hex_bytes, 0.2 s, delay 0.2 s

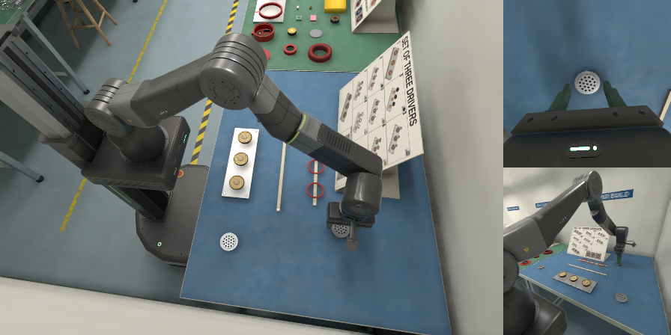R 186 806 233, 0 100 0, -99 0 14, 62. Base. Camera 840, -8 88 47, 100 9 0

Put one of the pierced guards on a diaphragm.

7F6807864800800800709800800800
